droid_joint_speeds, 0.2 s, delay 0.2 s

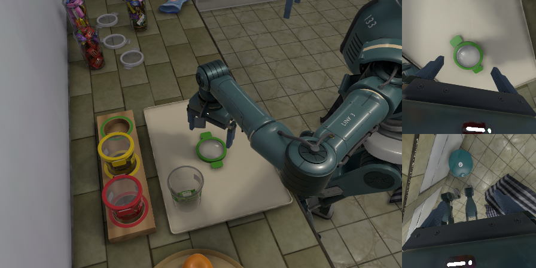R joints 109 52 -90 120 -72 97 -111, 371 -190 194, 0 0 -100, 0 -100 0, 110. L joints 97 78 -97 111 -89 89 -62, 396 384 86, 0 1 -100, 100 -8 0, 110. Torso joints 373. Base. Camera 146 897 772, 31 -56 -77, -88 -48 0

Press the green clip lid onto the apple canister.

[0.00, 0.00, 0.00, 0.00, 0.00, 0.00, -0.01, 0.00, -0.07, 0.00, -0.03, 0.00, -0.05, -0.09, 0.05, 0.00, 0.001, 0.000, 0.000, 0.00]
